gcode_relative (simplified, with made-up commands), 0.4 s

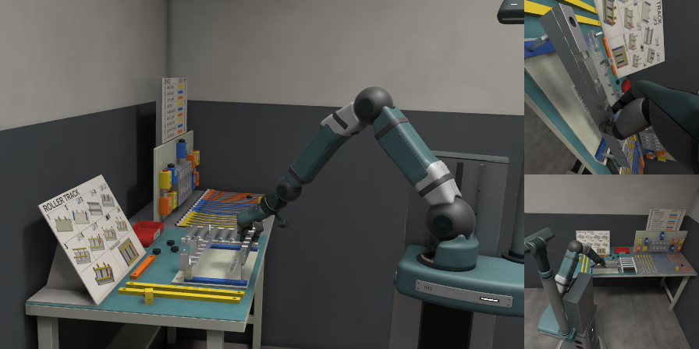R -99 -596 103, -47 -18 -87, 33 -94 2, 5, tips 16 32 124, 16 59 126, 7 45 62. Base. Camera 1408 58 628, -91 -37 -19, -39 92 4

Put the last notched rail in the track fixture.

G91 G1 X0.3 Y0.4 Z-3.2 A0.0 B0.0 C0.0 S0.0
